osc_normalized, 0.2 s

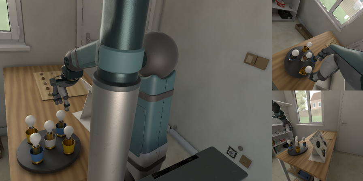R 494 82 333, -12 -3 -99, 98 17 -12, 58, tips 15 10 124, 21 83 125, 4 83 125. Base. Camera -235 280 796, 71 -55 -44, -55 -82 14

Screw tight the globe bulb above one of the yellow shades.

[0.011, -0.013, -0.039, -0.158, 0.036, 0.293, -0.15, 0.000, -0.005, 0.000, -0.006, 0.010, 0.000, 0.006, 0.006, 0.000, 0.000, 0.000, 0.000]
